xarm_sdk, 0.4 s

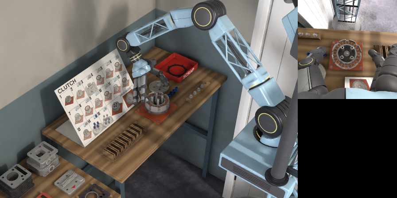R 657 32 119, -65 -2 -76, -3 100 0, 133, tips 0 -79 176, 30 125 157, 0 77 178, -30 125 157. Base. Camera -359 1367 1486, 48 -60 -65, -78 -63 1
arm.set_servo_cartesian([657.5, 32.3, 119.2, 179.8, -40.8, -178.3])
arm.set_gripper_position(742)
arm.move_thumb(0.0, -79.3, 176.2)
arm.move_index(30.3, 124.6, 157.1)
arm.move_middle(0.0, 77.0, 177.8)
arm.move_ring(-30.3, 124.6, 157.1)
base.move(0.0, 0.0, 0.0)

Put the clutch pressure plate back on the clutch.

arm.set_servo_cartesian([660.5, 21.1, 126.4, 179.5, -37.4, -185.6])
arm.set_gripper_position(605)
arm.move_thumb(0.0, -66.5, 175.8)
arm.move_index(30.3, 124.0, 157.7)
arm.move_middle(0.0, 62.7, 177.8)
arm.move_ring(-30.3, 124.5, 157.6)
